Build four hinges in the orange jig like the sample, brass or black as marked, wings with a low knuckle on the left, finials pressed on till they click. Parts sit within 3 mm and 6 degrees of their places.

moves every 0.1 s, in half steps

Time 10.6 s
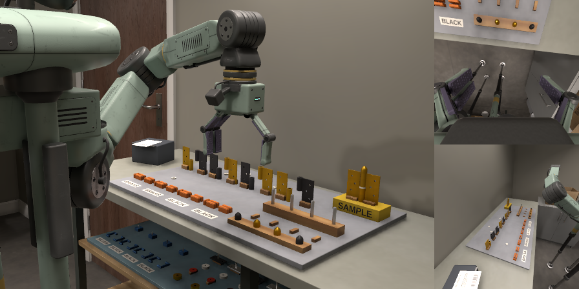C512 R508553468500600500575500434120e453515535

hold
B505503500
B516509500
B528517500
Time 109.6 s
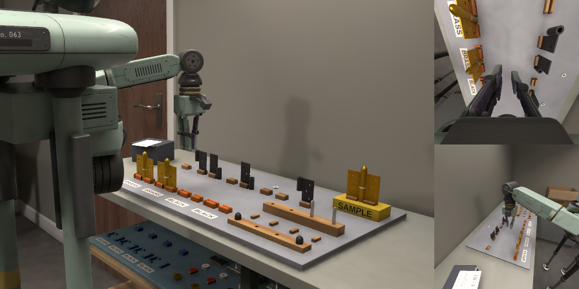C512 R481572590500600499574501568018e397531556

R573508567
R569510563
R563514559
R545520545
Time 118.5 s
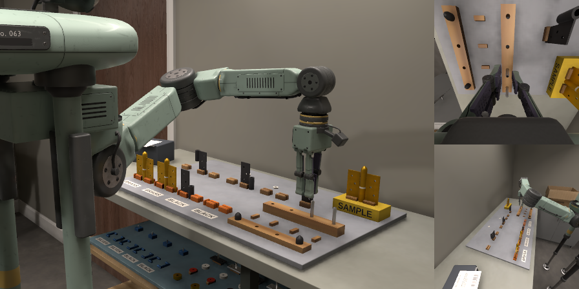C512 R553580507499600500574500568021e476528551

R504544500
R500540502
R500528500
R498512500
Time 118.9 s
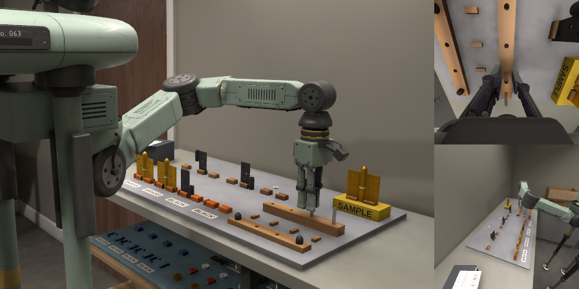C512 R554588506500600500574500568021e476531553

hold
R500500500
hold
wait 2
R500500502500500500479
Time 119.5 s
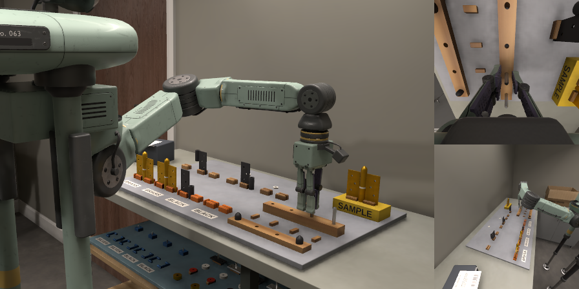C512 R554589506500600500574500568021e476531553

hold
R500500500
hold
hold
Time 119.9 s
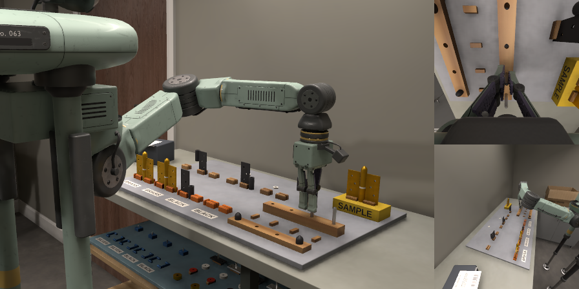C512 R554589507500600500574500568007e476531553

hold
hold
hold
R500490500
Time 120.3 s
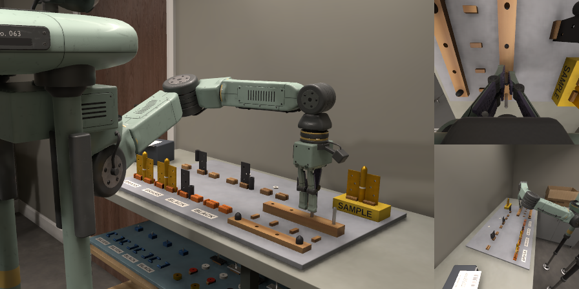C512 R554589506500600500574500568006e476531553

R500472500
R500456500
R500450500
R494456504
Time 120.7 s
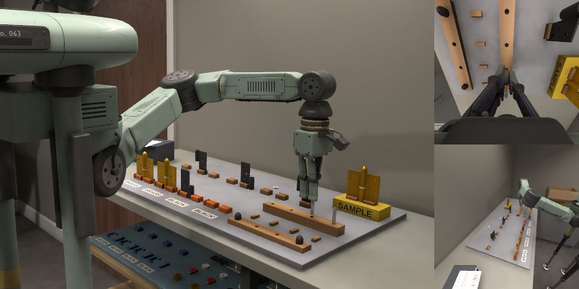C512 R554580507500600500574500568006e476528552

R484468510
R468478521
R447486535
R431492545
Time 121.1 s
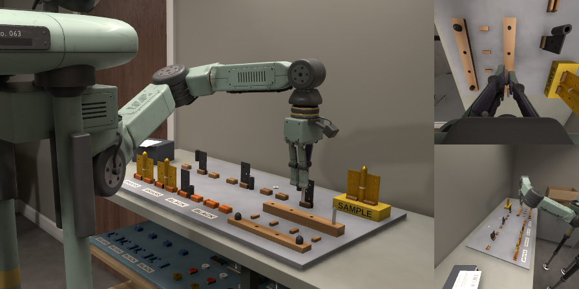C512 R547575511501600500574500568006e468525555

R425496549
R423498552
R421500552
R421500550
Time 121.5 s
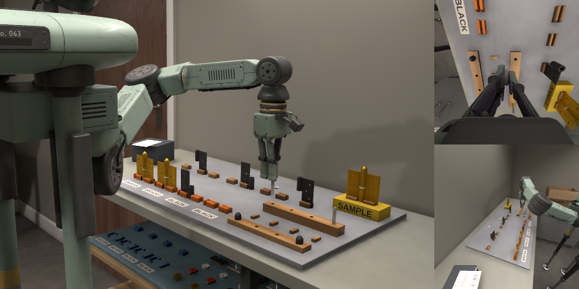C512 R530574522501600500574499568006e449527561

R423502550
R423502550
R421502552
R421504552
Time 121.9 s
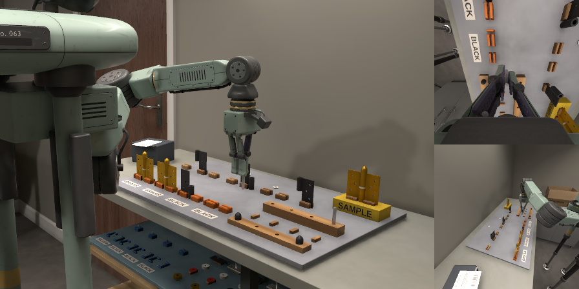C512 R512575533501600500574500568006e428531564

R421504552
R423504550
R423504550e410508480
R423504550e409492468
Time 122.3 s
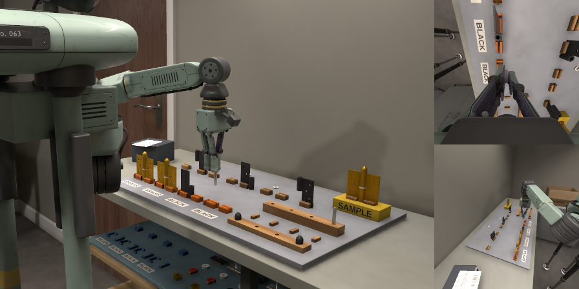C512 R495576545501600500574500568006e408535562

R427504547e419502470
R441504539
R461506527e460504483
R480508514e476486484
